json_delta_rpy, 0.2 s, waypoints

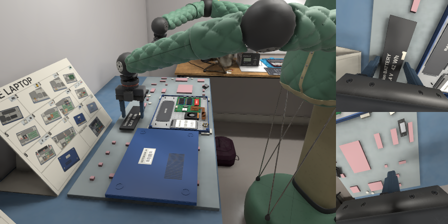R 740 -354 125, 0 0 -100, 95 -31 0, 0. L 916 37 37, 0 0 -100, -95 30 0, 66. Base. Camera 921 911 467, -15 -89 -44, -98 18 -1

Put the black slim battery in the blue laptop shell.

{"right": {"position": {"x": 0.3, "y": 0.1, "z": -0.3}}, "left": {"position": {"x": 0.4, "y": 0.2, "z": -0.7}, "grip": 0.24}}
